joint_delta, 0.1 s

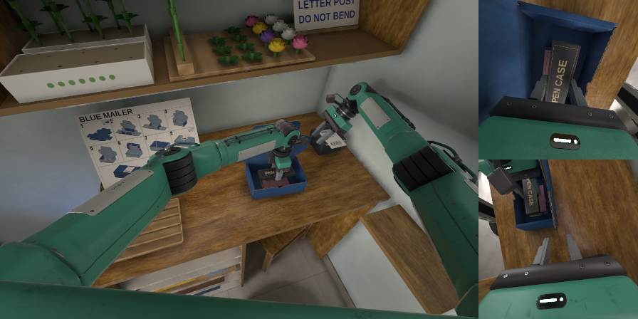R joints 67 21 -52 29 87 -92 -103, 770 -269 160, -14 53 -84, 97 25 0, 33. L joints 64 -7 -81 49 62 -82 -20, 651 -110 73, -1 0 -100, -97 -24 1, 44. Torso joints 857. Base. Camera 136 2 744, 65 4 -76, 7 -100 0

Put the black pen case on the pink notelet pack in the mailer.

R500500500501500500501500 L482489496467489525485497 B500500500
